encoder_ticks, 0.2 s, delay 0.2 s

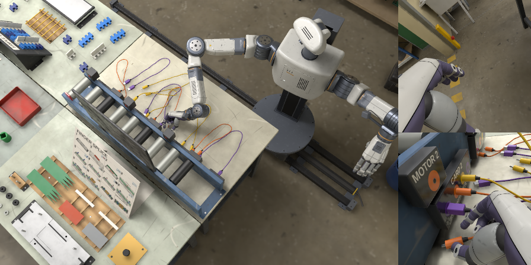R joints 97 61 -116 101 -147 84 -10, 625 -469 35, 71 -14 -69, -19 -98 0, 13, tips 15 27 124, 15 66 125, 6 44 74, -10 40 66, -21 40 59. L joints 129 66 -72 92 91 -110 26, 450 399 417, 0 0 -100, -100 0 0, 96, tips 15 12 123, 21 -106 124, 4 -106 125, -13 -107 122, -28 -104 102. Torso joints 575. Base. Camera 1171 133 1880, -31 -22 -93, -52 85 -3
3152,2739,728,3194,381,3005,1935,13,15,27,124,15,66,125,6,44,74,-10,40,66,-21,40,59,3510,2799,1232,3091,3086,800,2344,96,15,12,123,21,-106,124,4,-106,125,-13,-107,122,-28,-104,102,575,0,0,2048

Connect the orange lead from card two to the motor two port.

3125,2715,728,3154,380,2982,1944,13,15,26,124,14,67,125,6,44,74,-10,40,66,-21,40,59,3510,2797,1231,3090,3085,801,2345,96,15,12,123,21,-106,124,4,-106,125,-13,-107,122,-28,-104,102,575,0,0,2048
